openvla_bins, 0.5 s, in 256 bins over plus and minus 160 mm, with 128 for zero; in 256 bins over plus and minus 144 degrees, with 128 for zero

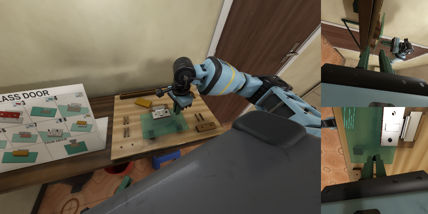R 77 20 511, 0 67 74, -48 -65 59, 8. L -122 274 398, 40 -68 61, -1 -67 -74, 24. Base. Head -27 48. Camera 1365, 0 -67 -74

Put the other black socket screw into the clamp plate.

58 124 141 128 114 113 1 128 128 128 128 128 128 55 128 128 128 128 128
